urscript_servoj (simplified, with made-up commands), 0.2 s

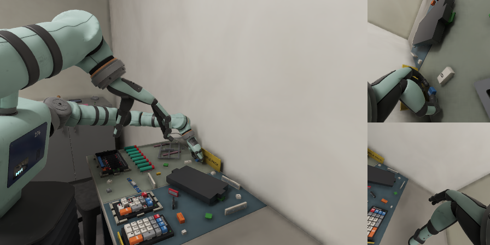R joints 130 83 -73 116 -120 108 -152, 480 -199 1139, 0 0 -100, 100 0 0, 81, tips 13 -10 103, 18 89 104, 3 90 105. L joints 67 58 -45 64 109 -63 -42, 690 316 805, 27 15 -95, -47 89 1, 13, tips 14 -22 91, 14 -57 91, 5 -36 62. Torso joints 154. Base. Camera 524 -631 1297, 9 95 -30, 100 -9 2
right: servoj([2.2614, 1.4531, -1.2709, 2.0245, -2.0975, 1.8884, -2.6502])
right: rq_move(0)
right: set_thumb([0.013, -0.010, 0.103])
right: set_index([0.018, 0.089, 0.104])
right: set_middle([0.003, 0.090, 0.105])
left: servoj([1.1717, 1.0114, -0.7793, 1.1194, 1.9094, -1.0937, -0.7305])
left: rq_move(215)
left: set_thumb([0.014, -0.022, 0.091])
left: set_index([0.014, -0.057, 0.091])
left: set_middle([0.005, -0.036, 0.062])
set_torso([0.154])
set_base([0.000, 0.000, 0.0000])

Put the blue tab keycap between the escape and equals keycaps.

left: servoj([1.1712, 1.0139, -0.7819, 1.1241, 1.9026, -1.0886, -0.7182])
left: rq_move(219)
left: set_thumb([0.014, -0.024, 0.091])
left: set_index([0.014, -0.055, 0.091])
left: set_middle([0.005, -0.037, 0.061])
set_base([0.000, 0.000, -0.0001])
